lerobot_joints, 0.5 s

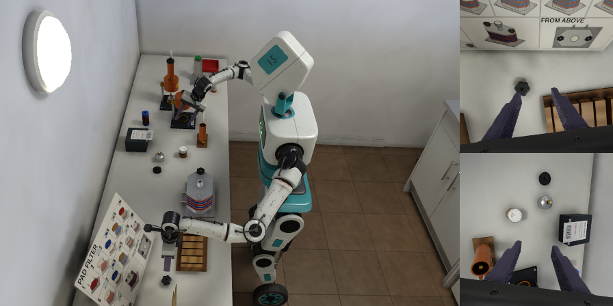R joints 77 63 -71 116 67 -87 151, 508 -302 203, 40 -5 -92, 90 -17 40, 60. L joints 52 53 -39 71 63 -95 5, 530 471 98, 8 -1 -100, 0 -100 1, 60. Torso joints 399. Base. Camera 416 1392 1553, -7 -73 -68, -100 3 7
{"right_j1.pos": 76.8, "right_j2.pos": 62.8, "right_j3.pos": -71.0, "right_j4.pos": 115.7, "right_j5.pos": 67.4, "right_j6.pos": -86.5, "right_j7.pos": 151.3, "right_grip.pos": 47, "left_j1.pos": 51.7, "left_j2.pos": 53.4, "left_j3.pos": -38.5, "left_j4.pos": 70.9, "left_j5.pos": 63.1, "left_j6.pos": -95.3, "left_j7.pos": 4.9, "left_grip.pos": 47, "t1.pos": 399.0, "forward.pos": 0.0, "left.pos": 0.0, "turn_left.pos": 0.0}

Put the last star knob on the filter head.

{"right_j1.pos": 76.7, "right_j2.pos": 62.8, "right_j3.pos": -71.0, "right_j4.pos": 115.6, "right_j5.pos": 67.5, "right_j6.pos": -86.5, "right_j7.pos": 151.3, "right_grip.pos": 47, "left_j1.pos": 57.1, "left_j2.pos": 48.8, "left_j3.pos": -41.4, "left_j4.pos": 54.3, "left_j5.pos": 60.0, "left_j6.pos": -94.6, "left_j7.pos": -6.9, "left_grip.pos": 47, "t1.pos": 399.0, "forward.pos": 0.0, "left.pos": 0.0, "turn_left.pos": 0.0}
